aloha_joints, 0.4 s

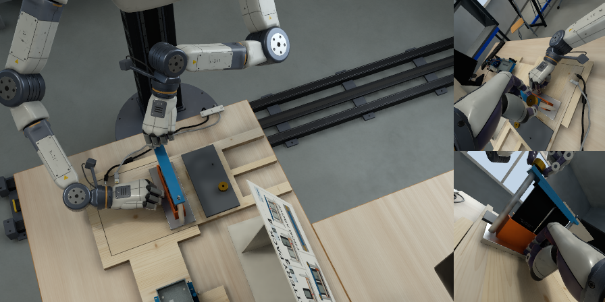R joints 28 38 -45 62 -41 60 71, 541 -171 38, 18 64 -75, 19 73 66, 0, tips 21 44 80, 17 48 124, 6 44 74, -10 40 66, -23 39 60. L joints 48 3 -66 105 23 -90 42, 453 -137 195, 0 0 -100, -82 57 0, 10, tips 18 -31 124, 16 -67 125, 7 -44 70, -10 -42 62, -21 -41 56. Torso joints 733. Camera 1143 -249 1340, -45 20 -87, 37 93 2
[0.831, 0.048, -1.145, 1.833, 0.408, -1.565, 0.729, 0.10, 0.018, -0.031, 0.124, 0.016, -0.067, 0.125, 0.007, -0.044, 0.070, -0.010, -0.042, 0.062, -0.021, -0.041, 0.056, 0.492, 0.660, -0.784, 1.075, -0.711, 1.050, 1.241, 0.00, 0.021, 0.044, 0.080, 0.017, 0.048, 0.124, 0.006, 0.044, 0.074, -0.010, 0.040, 0.066, -0.023, 0.039, 0.060, 0.733]

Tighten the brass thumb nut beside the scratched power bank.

[0.833, 0.047, -1.142, 1.825, 0.412, -1.561, 0.725, 0.00, 0.013, -0.050, 0.118, 0.019, -0.046, 0.119, 0.007, -0.044, 0.070, -0.010, -0.042, 0.062, -0.021, -0.041, 0.056, 0.495, 0.647, -0.792, 1.043, -0.723, 1.053, 1.230, 0.00, 0.021, 0.045, 0.080, 0.020, 0.033, 0.117, 0.006, 0.044, 0.075, -0.010, 0.040, 0.067, -0.023, 0.039, 0.060, 0.732]
